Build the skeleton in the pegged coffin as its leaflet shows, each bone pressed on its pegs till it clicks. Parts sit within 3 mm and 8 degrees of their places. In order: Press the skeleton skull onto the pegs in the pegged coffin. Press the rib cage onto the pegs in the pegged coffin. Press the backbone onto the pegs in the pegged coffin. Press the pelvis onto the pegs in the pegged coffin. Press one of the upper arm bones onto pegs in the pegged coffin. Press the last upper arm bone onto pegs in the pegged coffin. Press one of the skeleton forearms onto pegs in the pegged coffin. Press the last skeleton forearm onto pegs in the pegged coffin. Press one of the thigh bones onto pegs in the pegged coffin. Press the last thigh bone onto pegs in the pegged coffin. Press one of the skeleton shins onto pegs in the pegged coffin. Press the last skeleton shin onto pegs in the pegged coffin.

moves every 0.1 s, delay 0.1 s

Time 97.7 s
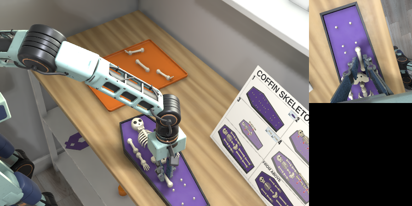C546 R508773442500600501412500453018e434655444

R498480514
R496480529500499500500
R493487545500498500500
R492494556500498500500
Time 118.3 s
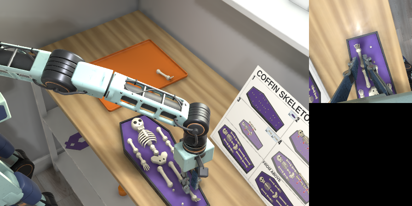C546 R526768430501600498412500452021e443677449

R493487553500497500500
R492494563500496500500
R491499567501495501500e500478520
R491500567501495501500
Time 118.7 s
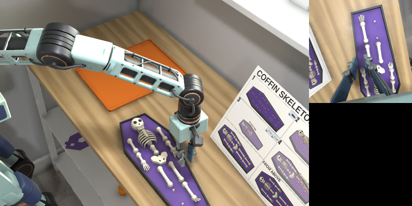C546 R523763453502600497414500449021e441661455

R491500565501495501500
R491500566501495501500
R491500567501495500500
R491500567501495500500
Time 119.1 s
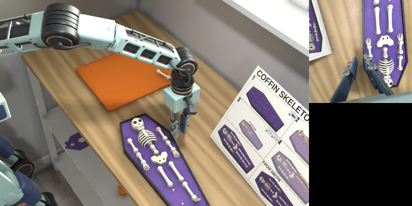C546 R519764485501600498419500442021e442654469

R491499568501495501500
R491500567501495501500
R491501568501495500500
R491500567501496500500
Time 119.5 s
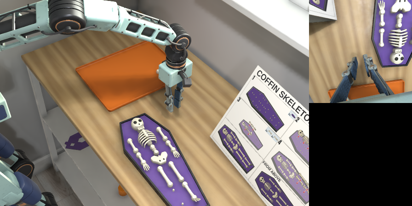C546 R515764511500600499423500436021e443654480

R491500568501496500500
R491500566501495500500
R491501565501495500500
R492502565501495500500
